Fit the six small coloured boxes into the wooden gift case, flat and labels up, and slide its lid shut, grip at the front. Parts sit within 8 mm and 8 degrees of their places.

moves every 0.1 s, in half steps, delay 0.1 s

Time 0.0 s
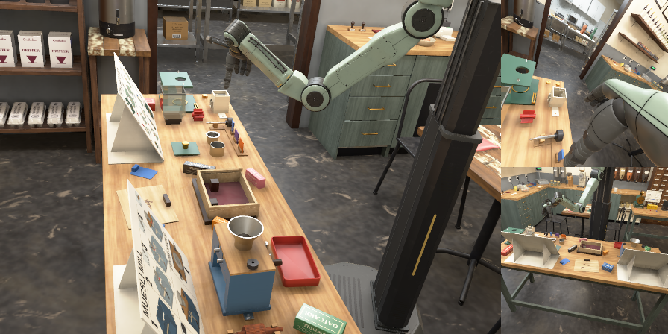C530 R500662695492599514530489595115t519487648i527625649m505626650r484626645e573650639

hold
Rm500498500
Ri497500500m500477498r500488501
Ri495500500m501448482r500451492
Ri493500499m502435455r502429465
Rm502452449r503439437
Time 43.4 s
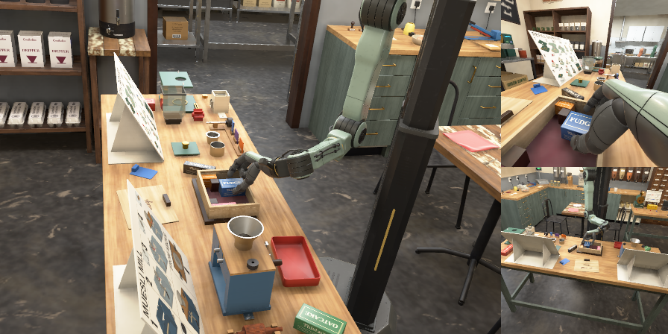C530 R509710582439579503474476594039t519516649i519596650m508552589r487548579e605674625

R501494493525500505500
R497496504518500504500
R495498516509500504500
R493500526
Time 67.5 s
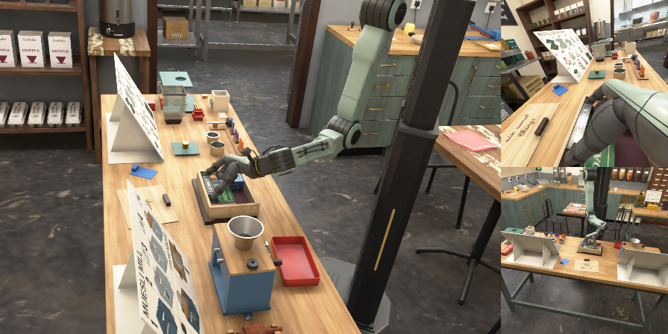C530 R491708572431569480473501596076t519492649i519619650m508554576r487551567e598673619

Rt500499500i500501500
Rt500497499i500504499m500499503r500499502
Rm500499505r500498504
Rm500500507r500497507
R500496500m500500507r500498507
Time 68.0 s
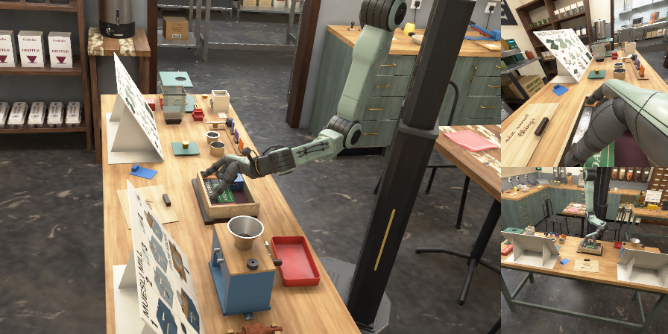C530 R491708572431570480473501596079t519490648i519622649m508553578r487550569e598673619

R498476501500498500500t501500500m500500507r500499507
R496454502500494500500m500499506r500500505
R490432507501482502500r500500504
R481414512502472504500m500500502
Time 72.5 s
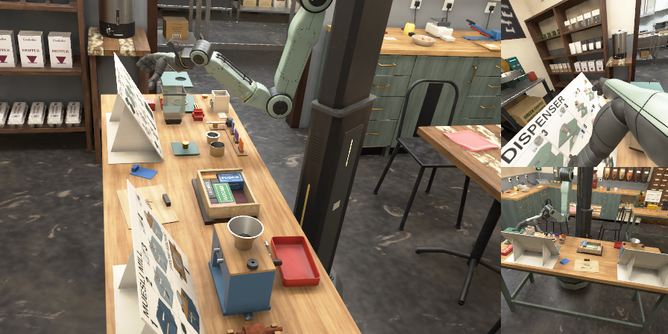C530 R417665673430567475463496593115t519456626i528656626m505656627r483656622e545674670

hold
hold
hold
hold
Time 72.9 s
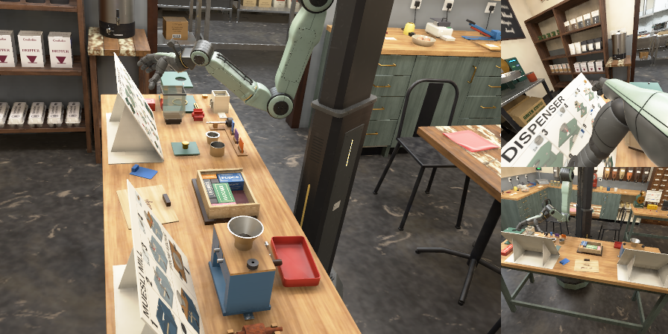C530 R417665673430567475463496593115t519456626i528656626m505656627r483656622e545674670

hold
R499498503500492500500t500503501i500498502m500498502r500498502 B500500500
R496500513501482497500t500507505i500494506m500494506r500495506
R495502538502474495500t500509509i500491509m500491509r500492509
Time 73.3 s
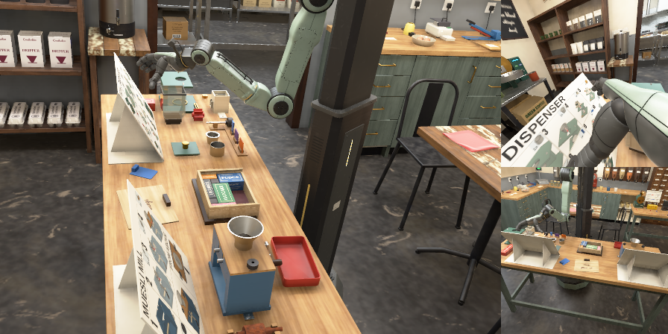C530 R417664674432568473459496591115t519457627i528655627m505655627r483655623e545674670

R496502563502468495500t500511510i500489510m500489510r500490510
R497500575502466495500t501504505i500499501m500499500r500494505
R496500578504466494500t500498499i500499501m500499501r500498501
R495500579506466495500t501500500i500497502m500497502r500498501
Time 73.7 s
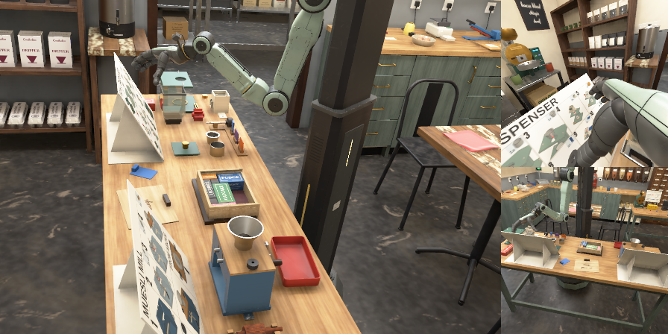C530 R416665686443571458438497578115t520467636i528646635m505647635r484645633e543673674

R493502580506466495500t500502501r500498502
R493502580507466492500t500504503
R492504578507468492500t499501501m501500500
R489506577510468493500t500505503i500496502m500499500
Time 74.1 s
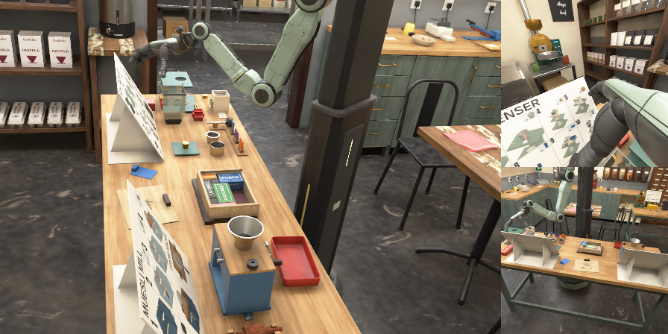C530 R415666703460576449419497559115t520468637i527642638m505643638r484644634e533670684

R487508572513468494500t500500499i499500500m500500501
R485508559511472495500t500500499i500499500m500500501
R484510544509478496500t500499499i500502499
R484510530509482496500
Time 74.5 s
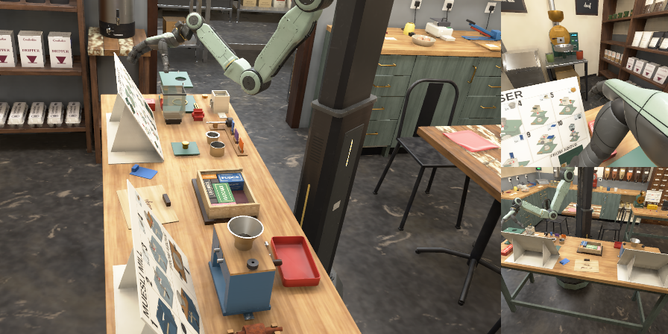C530 R413668718475581447408497539115t520471638i527641638m505643639r484644634e522664697

R483512524509484496500
R477516525510482497500
R468524530513478496500
R462532530516474496500
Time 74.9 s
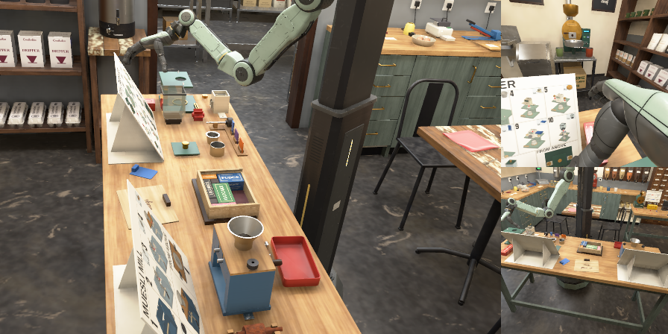C530 R409672723486585450403498524115t520470637i527642638m505643639r484644634e515658703

R461536529519470497500
R462540523521470496500
R465542520521472498500
R470548515523474502500
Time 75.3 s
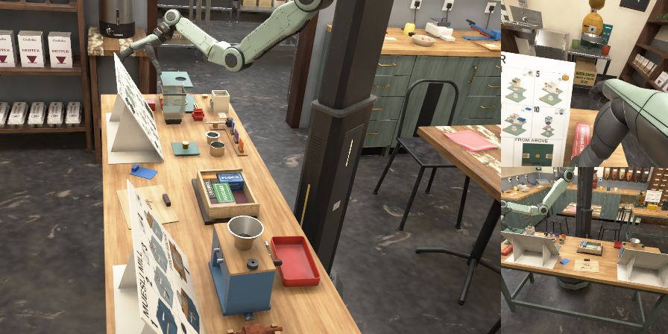C530 R401681730499592460400500501115t520470637i527642638m505643639r484644634e503648710

R475552513523474502500
R482550509521476503500
R489546505518482504500
R496540502511490504500
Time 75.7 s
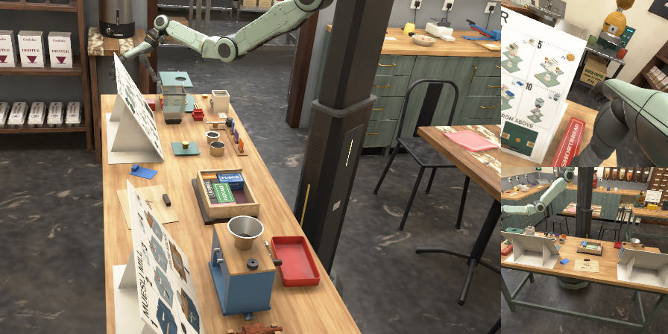C530 R396692733505597475402500482115t520470637i527642638m505643639r484644634e496640713

R498530501505496502500
R498518501
hold
hold
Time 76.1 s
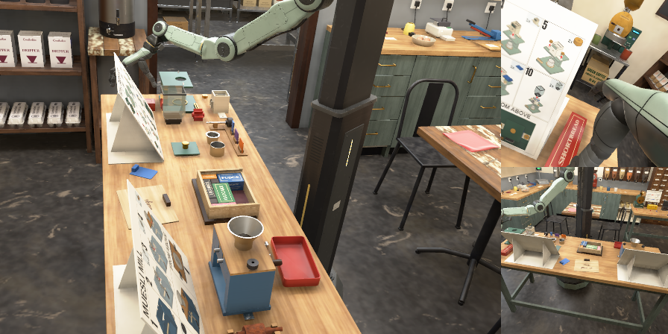C530 R396698733504598479402500478115t520470637i527642638m505643639r484644634e495639712

hold
R511520495
R521540487
R524550486
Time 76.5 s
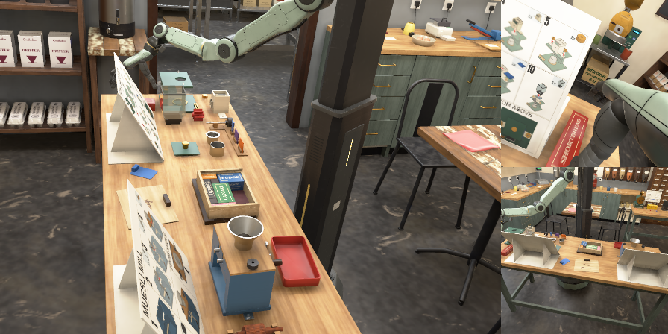C530 R397701733504598479402500478115t520470637i527642638m505643639r484644634e496640712

R522546487
R517540489
R511532495t500502501i500499501m500497502r500497502
R505530497t500505503i500496503m500494504r500494504
